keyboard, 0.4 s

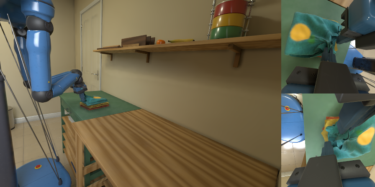R -467 319 1078, 10 97 23, 51 -25 83, 0. L -493 294 1144, 51 79 -34, -57 1 -82, 3. Base. Camera 397, 2 21 98, 100 -8 0

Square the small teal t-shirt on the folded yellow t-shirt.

R> a7 r11 s13 i7 q5 l5 z10 L> x3
